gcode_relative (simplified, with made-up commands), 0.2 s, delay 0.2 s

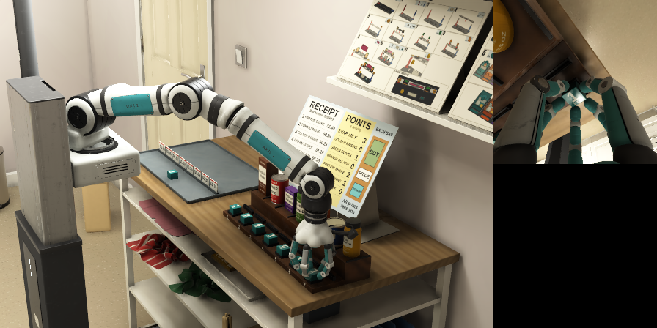R 443 -597 47, -2 1 -100, -100 7 2, 36, tips 0 -29 147, 25 -9 147, 14 20 147, -14 21 147, -24 -8 147. Base. Camera -550 -1974 1003, 46 81 -36, 87 -50 0

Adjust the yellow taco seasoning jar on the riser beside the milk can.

G91 G1 X7.7 Y-0.5 Z40.3 A-1.0 B-0.6 C3.3 S66.3
M100 (thumb) 0.0 -3.2 0.5
M100 (index) 3.6 -0.9 0.0
M100 (middle) 2.2 3.1 0.0
M100 (ring) -2.4 2.0 1.0
M100 (little) -3.4 -0.1 0.4
